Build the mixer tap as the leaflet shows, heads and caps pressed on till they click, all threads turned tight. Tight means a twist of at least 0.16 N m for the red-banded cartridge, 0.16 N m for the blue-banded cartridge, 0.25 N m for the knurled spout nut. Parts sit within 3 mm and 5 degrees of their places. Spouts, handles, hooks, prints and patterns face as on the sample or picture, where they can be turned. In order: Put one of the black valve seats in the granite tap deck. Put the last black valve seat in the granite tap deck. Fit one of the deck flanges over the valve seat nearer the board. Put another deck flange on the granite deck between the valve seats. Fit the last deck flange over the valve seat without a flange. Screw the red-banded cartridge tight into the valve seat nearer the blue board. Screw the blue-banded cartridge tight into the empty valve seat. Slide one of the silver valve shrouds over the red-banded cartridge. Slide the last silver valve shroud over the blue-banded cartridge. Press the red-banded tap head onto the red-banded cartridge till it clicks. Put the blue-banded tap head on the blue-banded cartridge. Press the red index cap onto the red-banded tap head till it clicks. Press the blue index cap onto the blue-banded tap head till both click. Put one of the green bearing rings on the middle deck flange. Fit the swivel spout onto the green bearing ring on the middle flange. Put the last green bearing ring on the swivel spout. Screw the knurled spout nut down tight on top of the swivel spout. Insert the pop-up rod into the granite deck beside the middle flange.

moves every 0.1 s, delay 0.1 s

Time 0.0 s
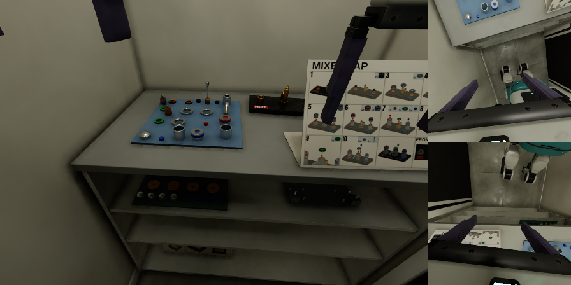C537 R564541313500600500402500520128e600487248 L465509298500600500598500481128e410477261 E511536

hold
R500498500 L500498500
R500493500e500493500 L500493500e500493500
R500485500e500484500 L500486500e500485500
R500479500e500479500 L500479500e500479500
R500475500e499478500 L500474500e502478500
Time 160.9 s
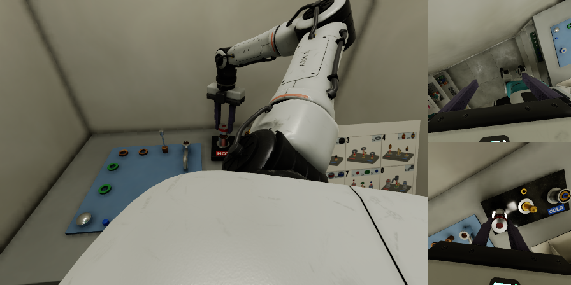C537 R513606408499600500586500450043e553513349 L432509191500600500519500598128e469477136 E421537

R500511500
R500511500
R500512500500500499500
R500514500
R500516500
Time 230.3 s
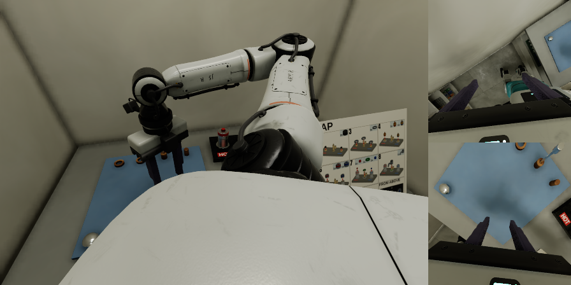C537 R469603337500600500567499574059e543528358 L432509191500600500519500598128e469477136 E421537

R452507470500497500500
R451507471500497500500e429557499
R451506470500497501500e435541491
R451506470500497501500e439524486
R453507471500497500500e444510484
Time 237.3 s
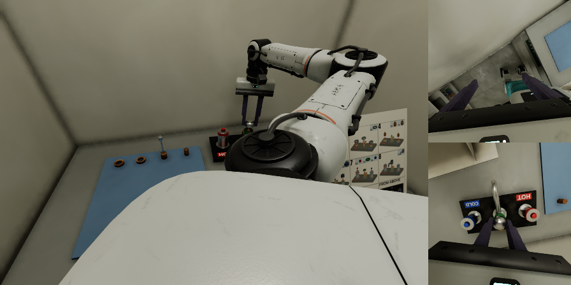C537 R538601410499600500401499513037e571532343 L432509191500600500519500598128e469477136 E421537

R499500500
hold
R500501500
R500504499
R500507499
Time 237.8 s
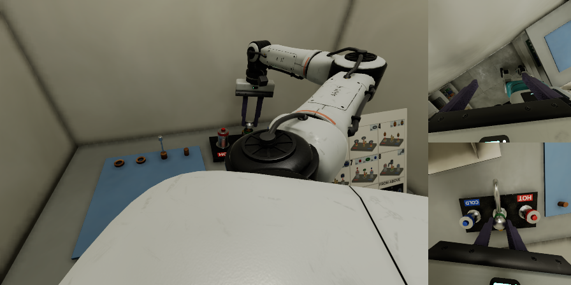C537 R538601410500600500401500510037e571533343 L432509191500600500519500598128e469477136 E421537

R500509500
R500509500
R499505500
hold
hold
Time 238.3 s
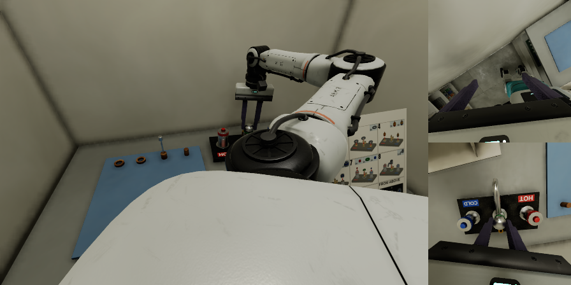C537 R538604410500600500401500511036e571534343 L432509191500600500519500598128e469477136 E421537

R500502500500513500500
R500502500500527500500
R500502500499540500500e499499501
R500502500499549500500
R500502500500554500500
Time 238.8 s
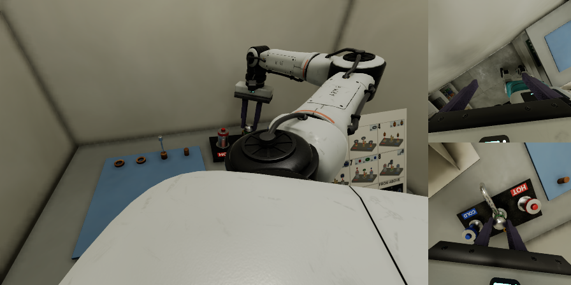C537 R538605410500600500415500553036e571533343 L432509191500600500519500598128e469477136 E421537

R500502500500555500500e499497501
R500502500499555500500
R500502500500555500500e499498501
R500502500499556500500
R500502500499556500500
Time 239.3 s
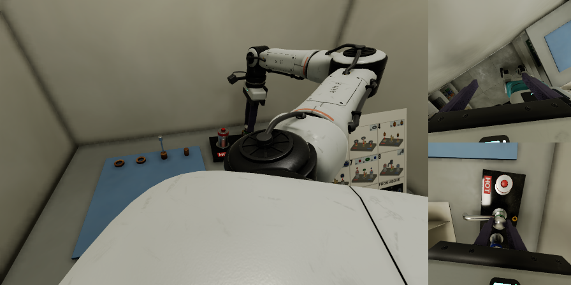C537 R538605410500600500501500600036e570531343 L432509191500600501519499598128e469477136 E421537

R500502500500555500500e499495500
R500501500500555500500
R500501500499555500500e498496501
R500501500499555500500
R500501500500555500500
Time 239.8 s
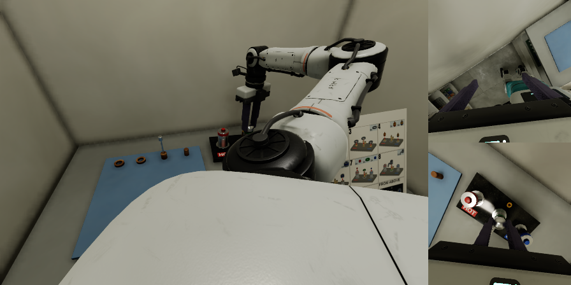C537 R538605410500600500586500551036e570528343 L432509191500600500519500598128e469477136 E421537

R500501500500555500500e499495499
R500501500500554500500
R499501500500554500500
R499501500500555500500e498495500
R500501500500555500500
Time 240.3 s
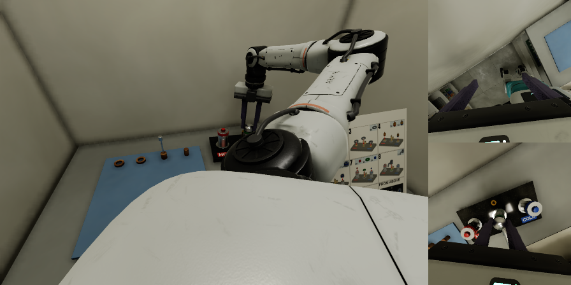C537 R538605410500600500588500452036e568524343 L432509191500600500519500598128e469477136 E421537

R500501500500554500500
R499501500500554500500
R499501500500555500500e497493500
R499500500500555500500
R499500500500554500500
